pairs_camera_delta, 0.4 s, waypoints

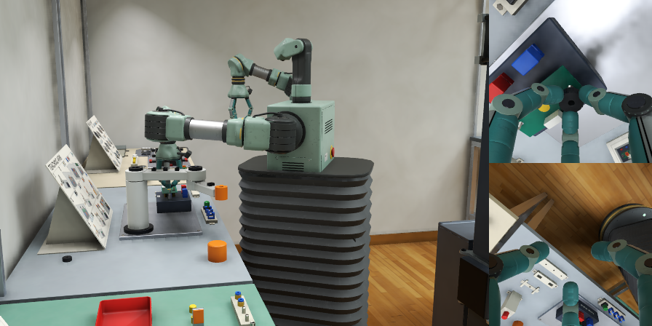R -27 -202 2336, 0 98 17, 43 15 -89, 49, tips 0 -33 147, 28 16 146, -28 16 147. L -277 74 1914, 1 98 18, 2 18 -98, 19, tips 0 18 146, 15 -8 146, -15 -9 146. Base. Camera 522, -1 -98 -18

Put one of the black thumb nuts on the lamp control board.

R: position x=+0 y=+0 z=+0 grip=-1 thumb thumb_x=+0 thumb_y=+1 thumb_z=+0 index index_x=+0 index_y=+0 index_z=+0 middle middle_x=+1 middle_y=-1 middle_z=+0 | L: position x=+2 y=+9 z=+1 rotation rx=-0.5 ry=-0.1 rz=+0.5 grip=-15 thumb thumb_x=+0 thumb_y=-9 thumb_z=-4 index index_x=-10 index_y=+6 index_z=-5 middle middle_x=+10 middle_y=+5 middle_z=-5 | base forward=+0 left=+0 turn_left=+0.0
